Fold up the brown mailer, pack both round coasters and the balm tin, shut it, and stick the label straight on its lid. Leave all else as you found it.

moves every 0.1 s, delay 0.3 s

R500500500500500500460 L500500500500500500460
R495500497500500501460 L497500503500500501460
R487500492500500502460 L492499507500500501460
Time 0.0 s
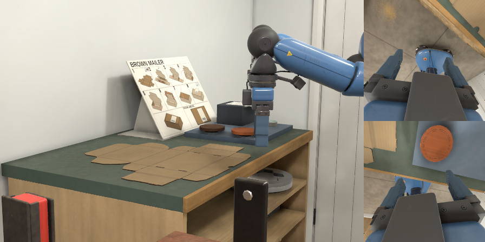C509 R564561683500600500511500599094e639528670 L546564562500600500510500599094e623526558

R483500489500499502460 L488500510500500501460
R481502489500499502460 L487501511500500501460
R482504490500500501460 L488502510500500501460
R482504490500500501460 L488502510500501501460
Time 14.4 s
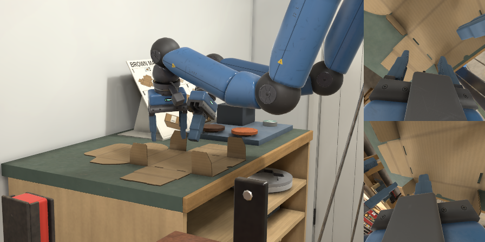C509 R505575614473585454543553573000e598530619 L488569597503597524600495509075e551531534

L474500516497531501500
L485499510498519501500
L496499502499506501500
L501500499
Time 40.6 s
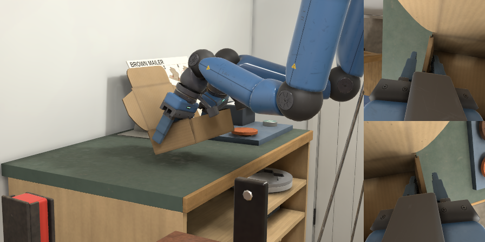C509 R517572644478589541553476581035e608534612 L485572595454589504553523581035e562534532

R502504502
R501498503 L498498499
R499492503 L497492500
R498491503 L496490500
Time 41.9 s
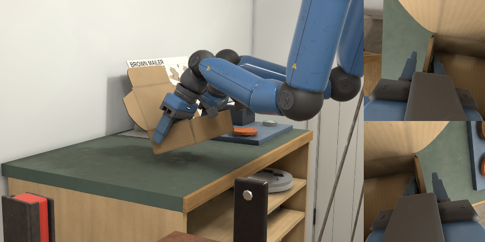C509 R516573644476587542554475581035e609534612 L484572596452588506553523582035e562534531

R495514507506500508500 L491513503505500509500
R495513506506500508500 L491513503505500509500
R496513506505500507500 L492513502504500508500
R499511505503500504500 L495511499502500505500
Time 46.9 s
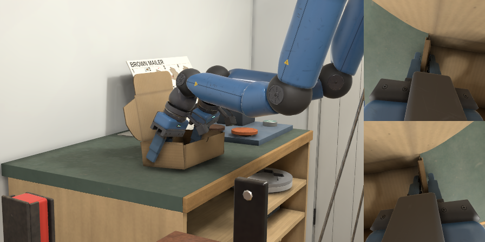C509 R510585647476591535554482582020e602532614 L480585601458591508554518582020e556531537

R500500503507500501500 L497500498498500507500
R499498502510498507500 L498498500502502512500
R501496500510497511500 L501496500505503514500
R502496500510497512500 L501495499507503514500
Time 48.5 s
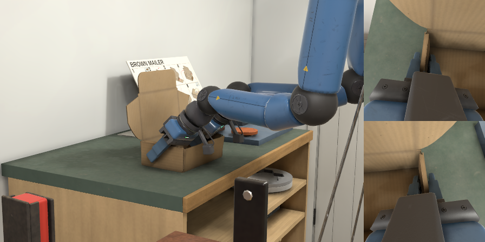C509 R509584647451572550553479582022e617535611 L479584601435572524554521582021e567535525

R509521499 L505521493
hold
hold
L504519494
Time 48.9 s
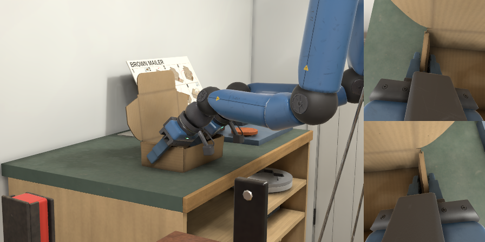C509 R509585647452573549553480583022e616535611 L480585601435572524554521582022e567535525

hold
hold
hold
R508518499
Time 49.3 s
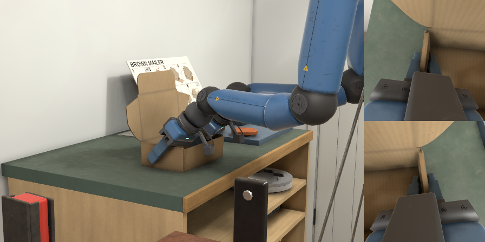C509 R510586647452573548553480583022e616535611 L480585601436573524554521582022e567535525

hold
hold
hold
hold
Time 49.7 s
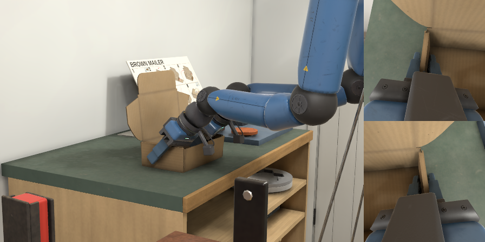C509 R510586647452573549553480582022e616535611 L480585601436573524554521582022e567535525

hold
hold
hold
R508518499504501501512 L504519494500500503512
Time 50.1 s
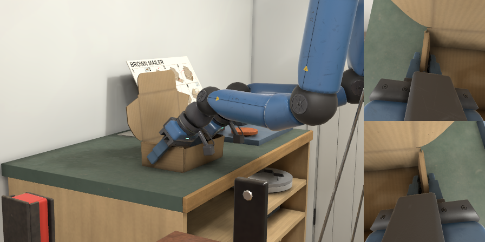C509 R510586647452573549553479582022e616535611 L480586601436573524554521582022e567535525

hold
hold
L503518494
L502517495500499504500
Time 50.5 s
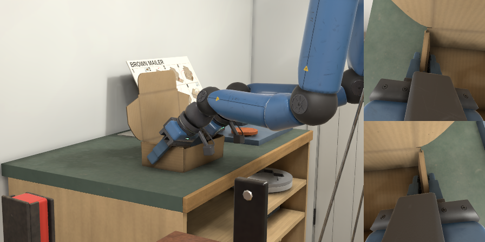C509 R510586647453573549553479582023e616535611 L480586601436573524554521581022e567535525

hold
hold
R503511502 L500511496
R501504502503501503500 L499504498
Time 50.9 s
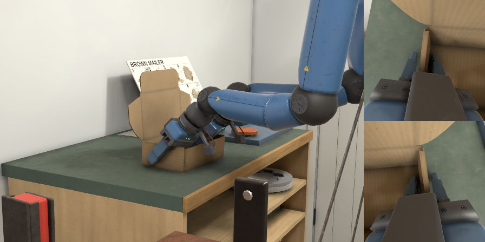C509 R511586646453574549552479582034e616535611 L481586601436574523555522581034e567535525

R500498502502501503500 L499498499502498503500
R498494501501501503500 L499494500503499502500
R498494500 L499494501
hold
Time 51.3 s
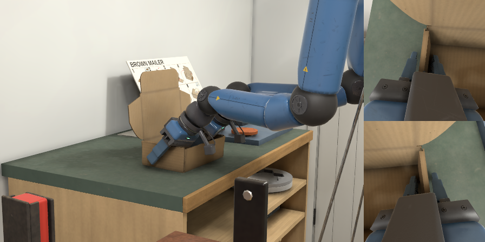C509 R511586646454574549553478582034e617535611 L481586600436574522554522581034e567535525

hold
L500500500500500500500
hold
hold
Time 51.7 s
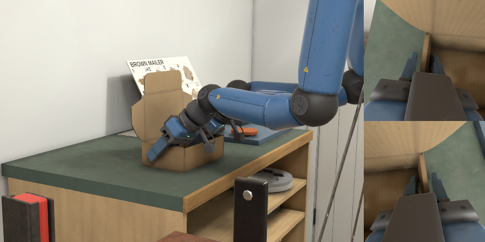C509 R510584646453573550554479582034e617535611 L480584601435573523553521582034e568535524

hold
hold
R506490495498500497500 L508490497498499497500
R510480490496501494500 L514480495496498495500
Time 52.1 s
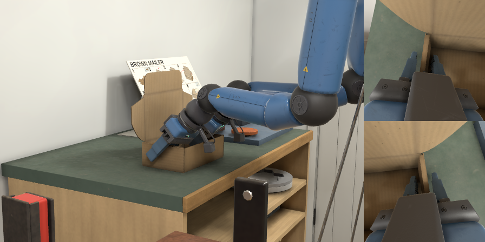C509 R510584646453573550554479582034e617535611 L480584601435573523553521582034e568535525

R511476489495502493500 L514477495495498493500
R510476491495502492500 L512477495494498492500
R507478494495503490500 L509477496493498492500
R506481497495503489500 L506481495493497491500
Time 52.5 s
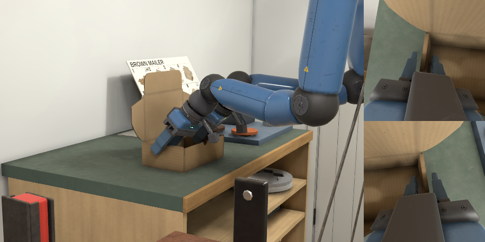C509 R513578644457577548553479582034e618535610 L484578599439577519553522582034e568535524

R507488503495502489500 L500489492492497491500
R508496509496502490500 L494496489493498492500
R505505507498502494500 L495504492495498495500
R503511502 L499510497
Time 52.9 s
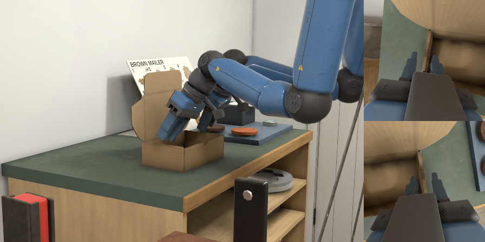C509 R516569642471586543553477582034e613534611 L487569597449585509553523582034e565534528

R503511500 L502511499500500500500
R504509499 L503510498
R505513499 L504513496
R506516499 L505516495
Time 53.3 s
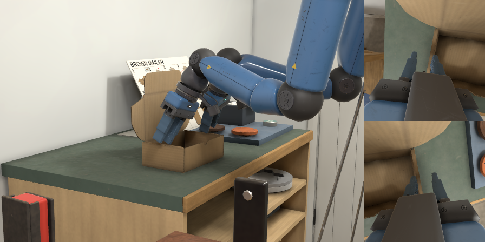C509 R518571644478589541553476581034e609534612 L485571594454589503553525581034e562534531

R507516499 L505516495
R506514499 L504514495
R504510500 L502509496
R502505501 L501505498
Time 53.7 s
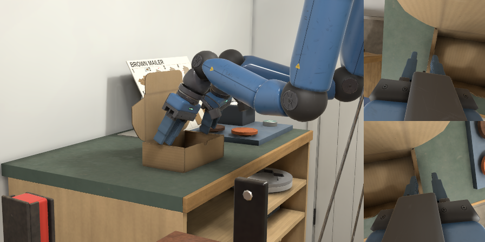C509 R518572644475588542554477581033e611534612 L486572594452587506552523582033e563534530

R501502501 L499502500
R500500501 L499500500
R500499501 L499499500
hold
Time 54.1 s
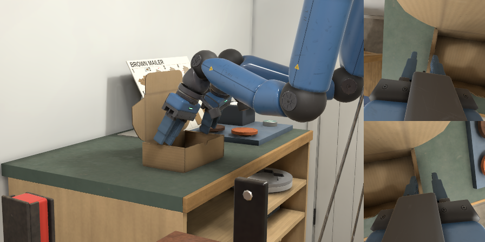C509 R518572644477588541554476581034e610534612 L486571594453588504552524582033e563534530

hold
hold
R496488503500499500500 L498488502
R496478508499499500540 L496478503501499499500
R512484521497500500540 L496482499504500495500
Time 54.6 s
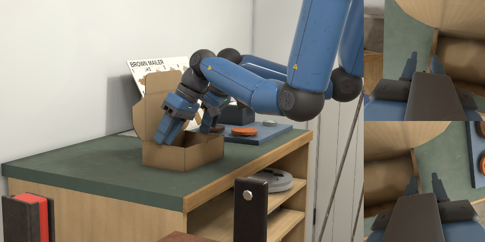C509 R518571644478589541553476581034e610534612 L486571594454589503553524581034e562534531

R531496534494500500540 L499491492508502490500
R540501540493500500540 L500494489510502488500
R541501540493500500540 L501494489510502488500
R540502540493501500528 L501494489510503488500
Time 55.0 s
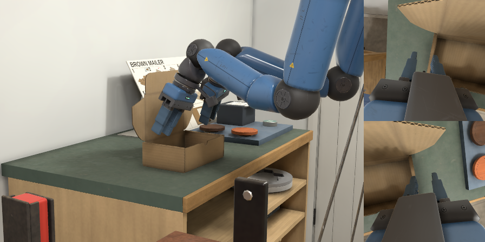C509 R518565647477589540553477582034e609534613 L485565595455589505553522582034e560533533

R539503540493501500500 L500495489510503488500
R539505540493501499500 L499495489510503488500
R538506540493501499500 L499494490510503487500
R538508540493501500500 L500493490510502487500
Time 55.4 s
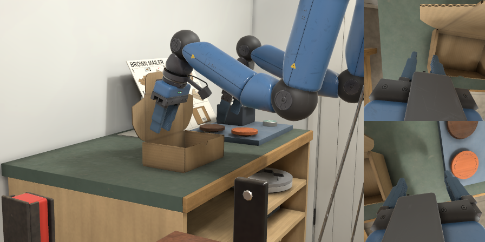C509 R537566667477593528553487584094e618535615 L485562590475594522558497581034e558533529

R537508537493501500500 L500492489510502488500
R523505523 L500493489510503488500
L500493489509503489500
R500500500 L500496493506501493500
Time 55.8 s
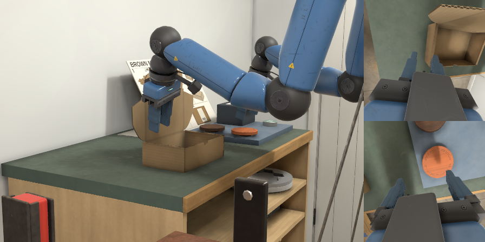C509 R555568685478596517554497584094e620535619 L484559585494592538559473576034e554533527

L500499497
hold
hold
hold
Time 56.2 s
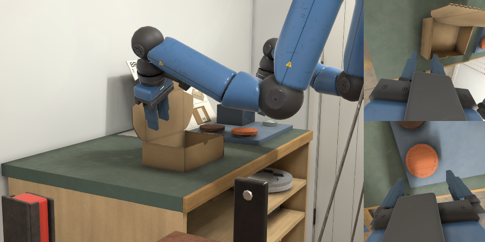C509 R561570691478596514554500584094e620535621 L484556581509587549555455570034e550532525

hold
R496519500500499500500
R491537502
R489532505
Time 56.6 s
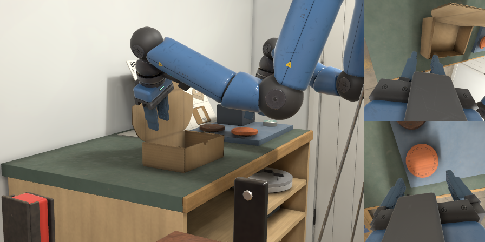C509 R560570691478596514554500584094e620535621 L484556581509586549555454570034e550532525

R487519508500500500500
R485510510
R485503510
R491500506 L500500500
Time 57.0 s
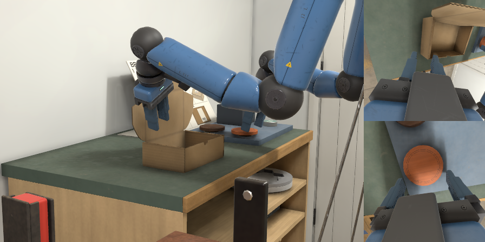C509 R557581692478597514553500585094e619534622 L484556581509586549555454570034e550532525

hold
hold
R500499499500500500492
R500500500
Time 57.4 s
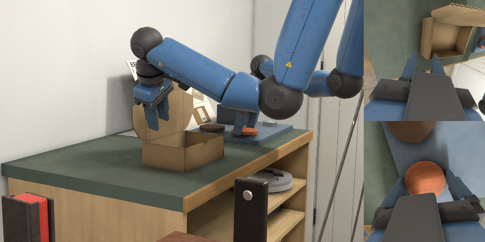C509 R551583696478597514553500585094e615533626 L484556581509587549555454570034e550532525

hold
hold
R500500500500500500492
hold
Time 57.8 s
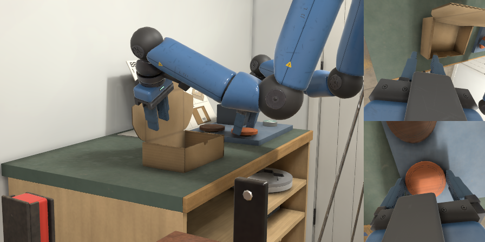C509 R551583696478597514553500585094e615533626 L484556581509586549555454570034e550532525

R500500500500500500492
hold
hold
R498476496
R494456490
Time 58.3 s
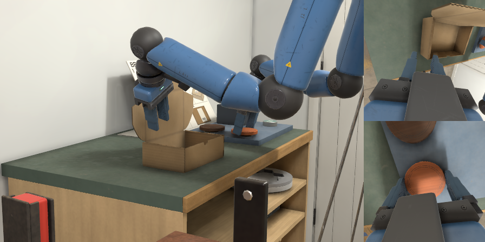C509 R551583696478597514553500585089e615533626 L484556581509587549555454570034e550532525

R483464476
R473481461
R468492454
R467497453
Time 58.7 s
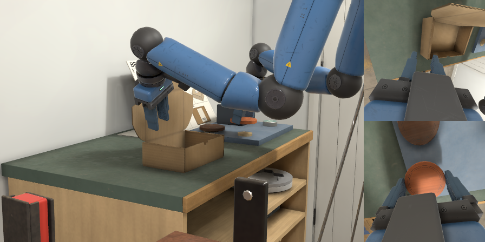C509 R549572693478597514554500584089e614533626 L484556581509587549555454570034e550532525

R467499452
R468500452
R468500453
R467499453
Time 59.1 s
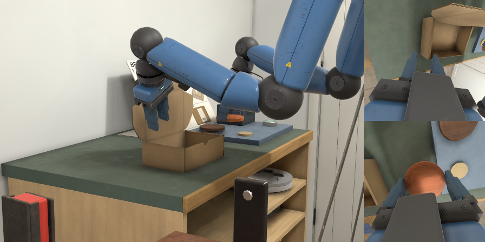C509 R535569672479597514554499584089e612533622 L484556581509587549555454570034e550532525

R467498453
R467499453
R468499453
R468499453
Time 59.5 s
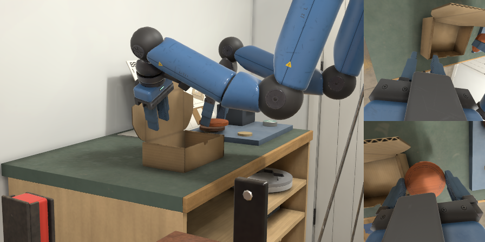C509 R521569651479597514554499584089e607533618 L484556581509587549555454570034e550532525

R467499453
R470498456
R482498473
R494499492
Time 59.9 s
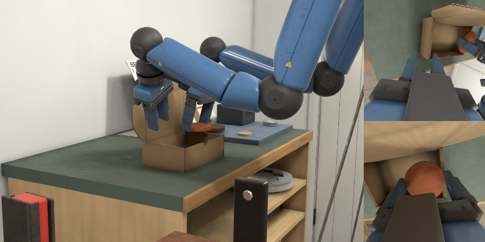C509 R506569630479597514554499584089e598530614 L484556581509587549555454570034e550532525

hold
hold
hold
hold
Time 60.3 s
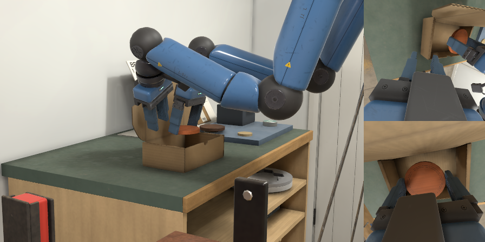C509 R499568620478597514553500585089e591528611 L484557581509586549555454570034e550532525

R500518499
R501536499
R502543499
R501540500
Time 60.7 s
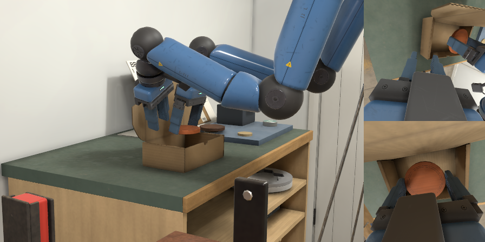C509 R499569621478597514553500585089e591528611 L484556581509587549555454570034e550532525

R501527500
R501513500
R500505500
R500502500
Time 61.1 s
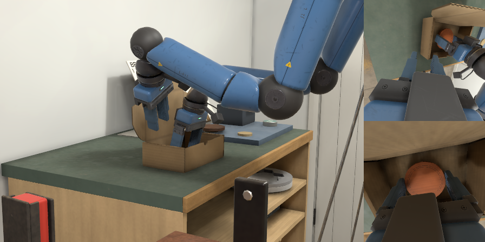C509 R500585620479597514553500585089e592528611 L484556581509587549555454570034e550532525

hold
hold
R500501500500500500510
hold
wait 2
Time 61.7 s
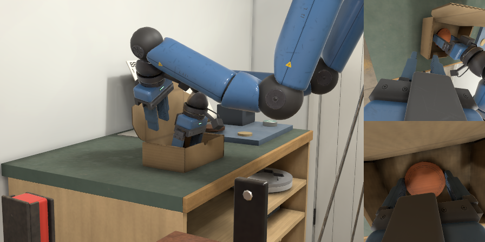C509 R500589621478597514553500585089e593528611 L484556581509586549555454570034e550532525

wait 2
R500499500
R500495500
R500485500
R500471500
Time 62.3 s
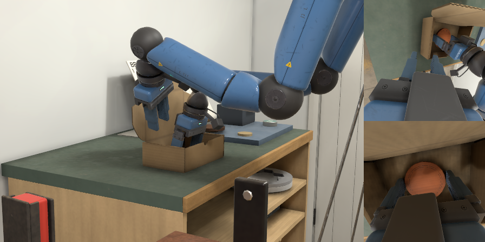C509 R500589621478597514553500585094e593528611 L484556581509587549555454570034e550532525

R500461500
R500459500
R508469511
R523486532
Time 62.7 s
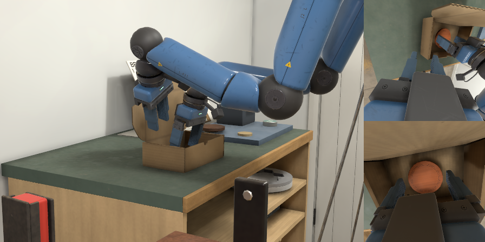C509 R500580621478597514553500585094e593529611 L484556581509587549555454570034e550532525

R533498547
R536501551
R536500551
R535500549
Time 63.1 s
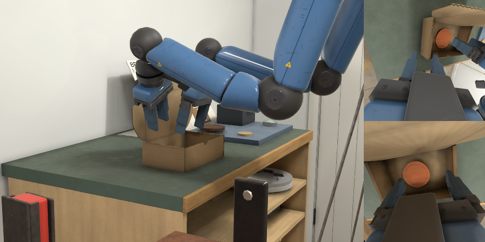C509 R506569630478597514553500585094e595530612 L484557581509586549555454570034e550532525

R533501550
R529501552
R522500556
R514500559
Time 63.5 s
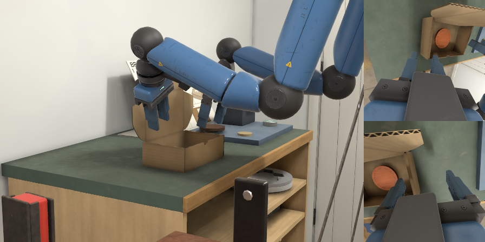C509 R522569652478597513553501585094e606533617 L484556581509586549555454570034e550532525

R509500560
R507501561
R505500561
R505499560
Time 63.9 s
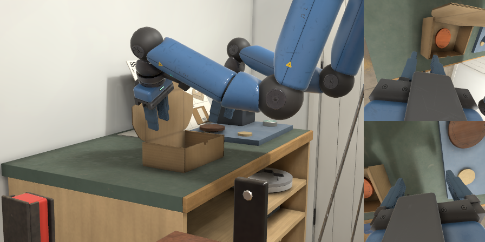C509 R531570677478597513553501585094e608532623 L484556581509586549555454570034e550532525

R504499546
R502499521
R500499504
hold
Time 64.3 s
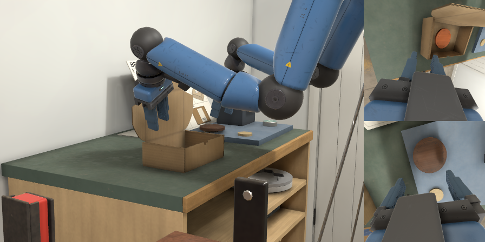C509 R533570701478597513553501585094e601527637 L484556581509586549555454570034e550532525

hold
hold
R496520502
R493537505
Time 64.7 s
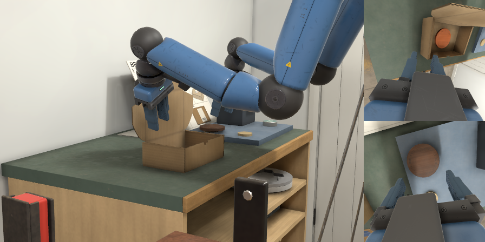C509 R533570707478597514553500585094e600525641 L484556581509587549555454570034e550532525

R490532507
R487519508
R484508509
R485502509
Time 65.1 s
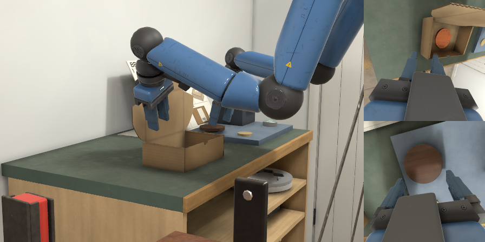C509 R531580708479597513553500585094e599525641 L484556581509587549555454570034e550532525

R491500506
hold
R500499500
R500499500500500500492
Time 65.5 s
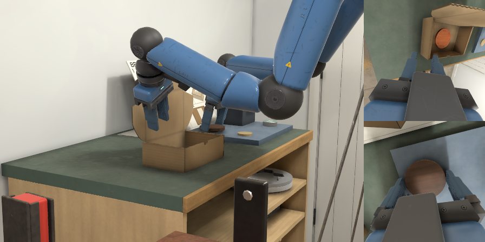C509 R525583712478597514553500585094e593521646 L484556581509587549555454570034e550532525

hold
hold
hold
R501500499500500500492
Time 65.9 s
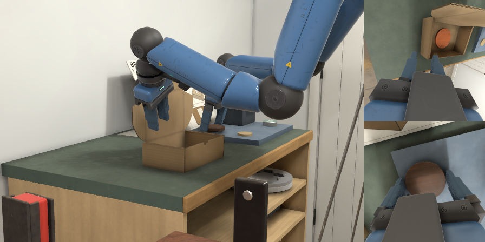C509 R525583712478597514553500585094e593520647 L484556581509587549555454570034e550532525

hold
R500500500500500500492
hold
hold
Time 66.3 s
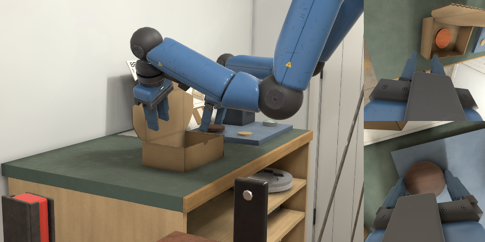C509 R525583712478597514553500585089e593520647 L484556581509587549555454570034e550532525

R500477497
R501457490
R503464472
R505481455
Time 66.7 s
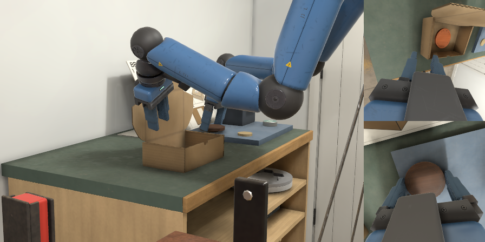C509 R525582712479597513553500585089e593520647 L484556581509587549555454570034e550532525

R505492446
R505497444
R505500444
R504500444
